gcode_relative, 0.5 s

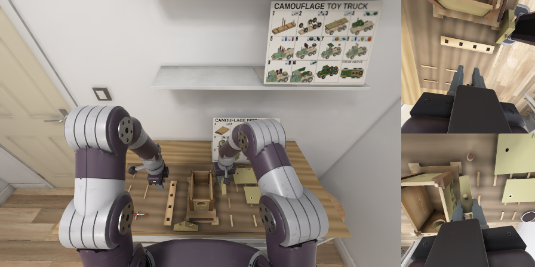R 445 -101 153, 1 1 -100, 17 -99 0, 21. L 379 188 215, 0 0 -100, -100 -1 0, 22. Base. Camera 25 2 867, 73 1 -69, 2 -100 0

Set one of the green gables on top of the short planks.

T1 G91 G1 X10.3 Y25.3 Z80.8 A0.1 B0.1 C19.6 S0.0
